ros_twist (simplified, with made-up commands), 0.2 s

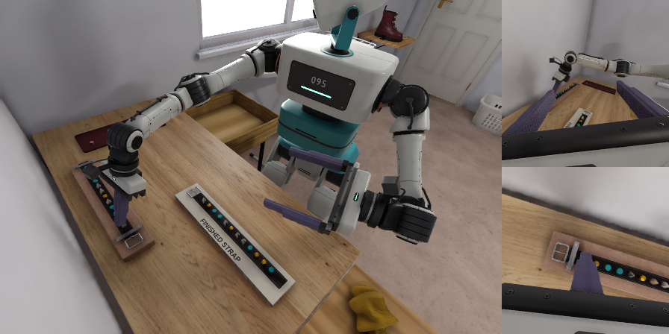R 717 -256 65, 32 -1 -95, -2 -100 0, 0. L 489 99 303, 16 -98 -7, -93 -17 33, 128. Base. Camera 862 252 692, -62 -39 -68, -60 80 8

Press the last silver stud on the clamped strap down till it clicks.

right_twist: {linear: {x: -0.006, y: -0.007, z: -0.042}, angular: {x: -0.01, y: 0.09, z: 0.00}}
right_gripper: {position: 0.000}
left_twist: {linear: {x: 0.000, y: 0.000, z: 0.000}, angular: {x: 0.00, y: 0.00, z: 0.00}}
left_gripper: {position: 0.128}
cmd_vel: {linear: {x: 0.000, y: 0.000}, angular: {z: 0.00}}
